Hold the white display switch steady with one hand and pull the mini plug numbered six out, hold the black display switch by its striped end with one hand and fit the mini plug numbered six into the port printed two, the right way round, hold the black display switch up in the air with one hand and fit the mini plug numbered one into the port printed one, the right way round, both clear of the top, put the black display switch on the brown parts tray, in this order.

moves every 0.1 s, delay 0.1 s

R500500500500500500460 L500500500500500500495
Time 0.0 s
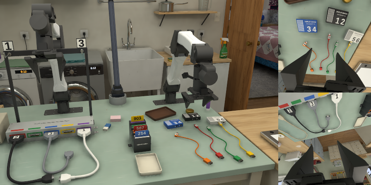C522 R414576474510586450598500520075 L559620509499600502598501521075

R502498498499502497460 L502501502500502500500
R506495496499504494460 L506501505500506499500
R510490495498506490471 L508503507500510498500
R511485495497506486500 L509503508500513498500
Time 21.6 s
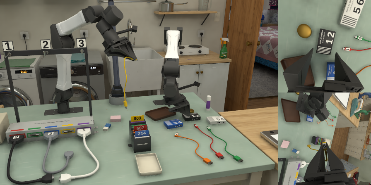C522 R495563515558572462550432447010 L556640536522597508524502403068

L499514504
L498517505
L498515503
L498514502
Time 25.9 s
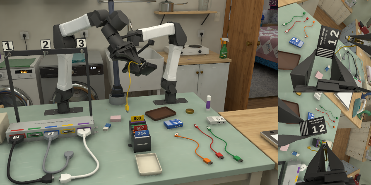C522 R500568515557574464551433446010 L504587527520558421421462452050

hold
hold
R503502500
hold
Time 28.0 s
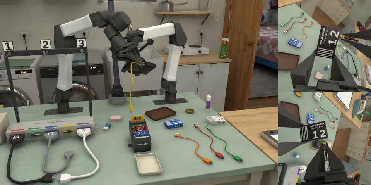C522 R502569517558573463551433446010 L503586527519557420420462454050

R505500501500500499500
R507501505501498499500 L495493498497501499500
R511502510503496498500 L492491497496503499500
R516504517504493498500 L487488496495504499500
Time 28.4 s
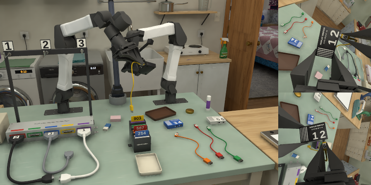C522 R503569517558573463551432446010 L503586527519557420420462454050

R521505524506490497500 L482485495494506499500
R521506525 L481484495493506500500
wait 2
R518499519504492496500 L486491497496505500500
R516493514502494494500 L489497499499504500500
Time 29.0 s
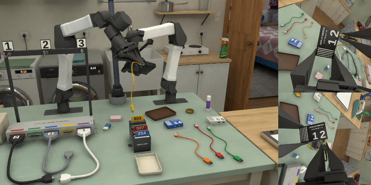C522 R503569517559572464551432447010 L503586527519557420420462454049

R517489513502494493500 L488501499500504500500
R518486514502494491500 L487502499501505500500
R519483516502493490500 L487504499502505500500
R520481517502493489500 L486505499503506500500
R521479518502492488500 L485507499
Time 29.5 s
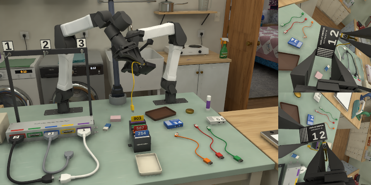C522 R504568517559572464550432447010 L503586527519557420420462454049

R522479520502491487500 L483507499
R524484523504490489500 L482503498501507500500
R525491525505489491500 L480498496499507500500
R523500525506489494500 L481492496496507499500
R521507524506490497500 L483486495494506499500
R521508524 L483485495493506499500
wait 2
R527512533509487497500 L477483493492508498500
R533516543512484497500 L470480492491510496500
R539519553515480496500 L465476491490512495500
R545521564517476496500 L459472490489514495500
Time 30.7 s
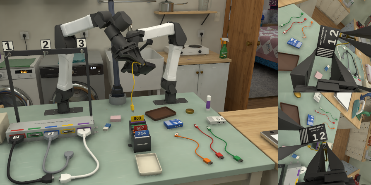C522 R504569518559572464550433446010 L502586527519556419419462455049

R549523572519472495500 L455468490487516496500
R550524579520470495500 L452465489486516497500
R550525580521469495500 L452465489485516498500
hold
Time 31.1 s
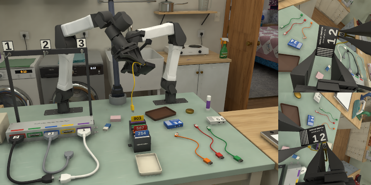C522 R505569519560572466550433446010 L501586527519556419417465456050

L452464489
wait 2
R545522571519473495500 L456468490487514499500
R540519562516477496500 L461472490488512499500
R536517554514480497500 L467475491489511499500
R533514546512483497500 L472477492491509500500
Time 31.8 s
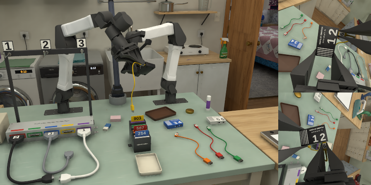C522 R505569518559573465551433446010 L501587527519556420417466456050

R527512537510486497500 L478481493492507500500
R522510529508489498500 L484484495494506500500
R516508520505493499500 L489487497495504500500
R509505510503496499500 L495491498497502500500
R499502497499502501500 L505496501499498501500
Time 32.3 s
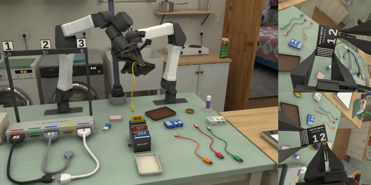C522 R504569518558573464551433446010 L502587527520557420417466456050

R489499485496507502500 L513501503501495501500
R487498484496507502500 L514502504
R489498487 L511501503
R494498492498503500500 L507498501499498500500
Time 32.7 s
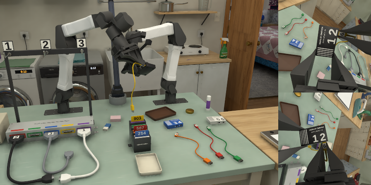C522 R504570517556574462551433445010 L503587527521558421418467454049

R499499496499501499500 L503496500498499500500
R499499497 L502496499
R498500497499501500500
R498500497
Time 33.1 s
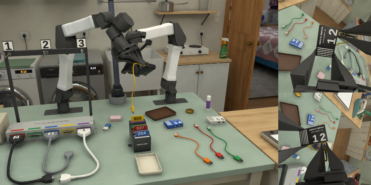C522 R504570517557573462550433445010 L503587527521558421418467454049

hold
hold
hold
hold
R498500497499501500514
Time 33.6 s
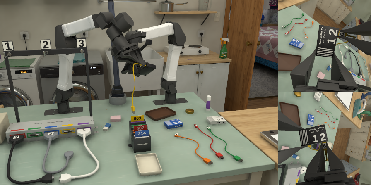C522 R504570517557573462550433446010 L503587527521558421418467454049

hold
hold
R498499497
R497497498
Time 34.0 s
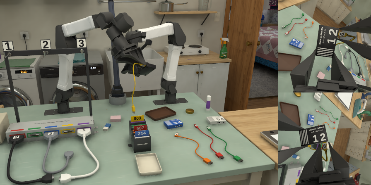C522 R504570517557573462550433445024 L503587527521558421418467454049

R495489503 L502495500
R491479509499501500526 L503494500497499501500
R486469511495500497500 L508492503498499505500
R483468510490498495500 L513490506498499509500
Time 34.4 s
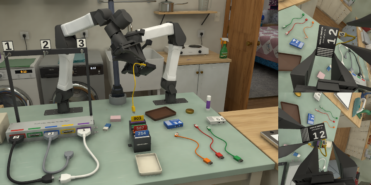C522 R502565519556573461550432446050 L503587527521558421418466454049

R482477502486499495500 L516487510499499514500
R483487492483500494500 L517486512499499517500
R485497488481500494500 L518486511499499518500
R487503489481499494500 L519488510499498518500
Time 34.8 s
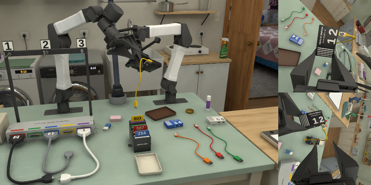C522 R496559518561560449545420460050 L509583531510561421426451453049

R486507488481500495500 L517488510500498519500
R486509487481501496500 L515487510500497519500
R488512491480502496500 L514486509500496519500
R491514495480501496500 L513485507501495519500
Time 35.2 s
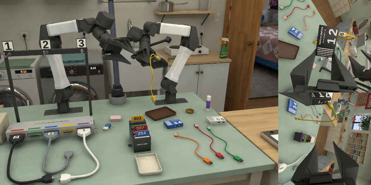C522 R491562514565541436540410483050 L514580535496563423441436450049

R494514496481501497500 L512484503501493519500
R498514497481501498500 L511484499502491518500
R506515499482501499500 L508487492503489516500
R512516500484500501500 L505488487504488515500
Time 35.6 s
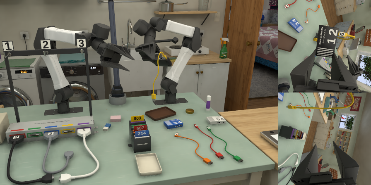C522 R490568512565521427537407506050 L518577536488565425462427442049

R514512502485500501500 L502488483504488514500
R516509502485500501500 L500486480503487516500
R516511503486500502500 L500485479502487517500
R515513502487501503500 L500485480502488517500
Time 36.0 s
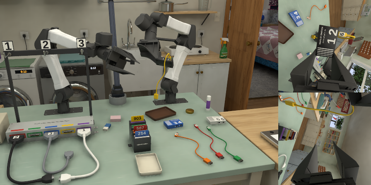C522 R495571513565505424537411525050 L519574530488569429487428432049

R514513502487501503500 L500486481501489517500
R515511503486501503500 L499486480500489517500
R515510503486501503500 L499486480500490517500
R515510503485500503500 L499485479501490518500
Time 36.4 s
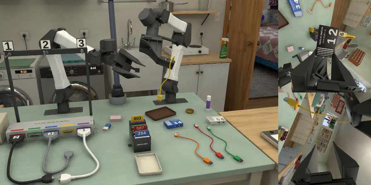C522 R501574514564493423540418541050 L519571524484570430513431428049

R516509504483499503500 L499486479501490518500
R518508505482499503500 L499488478501489518500
R518508506481499502500 L500490479502489517500
R517507507481499502500 L502491479502489517500
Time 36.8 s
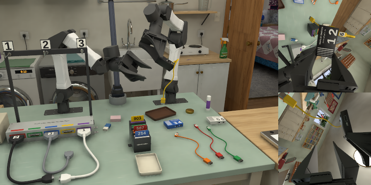C522 R507575515564477427542431559050 L519569517478570432537441428049

R515505505483500501500 L503490479503490517500
R514501504485501501500 L503490479503490517500
R511499499488501500500 L502490478502490517500
R509497497490501499500 L501492478502490516500
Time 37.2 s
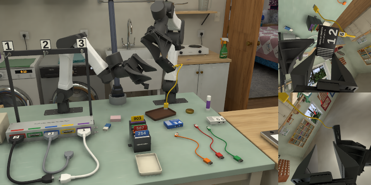C522 R512577515564462433544446572050 L520568510472569433559457431049

R508497497494500499500 L500493479502491515500
R507497496496500500500 L500493480502492514500
R506497495 L500493482501493513500
R506498495 L500493484501493512500
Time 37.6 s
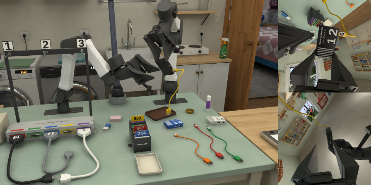C522 R514576514563457436544452576050 L520567504467568434573475437049

R508498494 L500494487500495509500
R509497493500500500500 L500494489499497507500
R507498494 L500494492498498504500
hold
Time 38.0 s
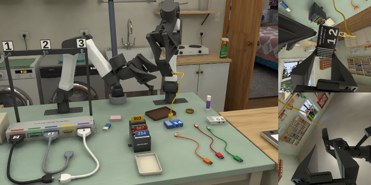C522 R516575513563457435544451575050 L521568501464567435579485441049

hold
hold
hold
hold
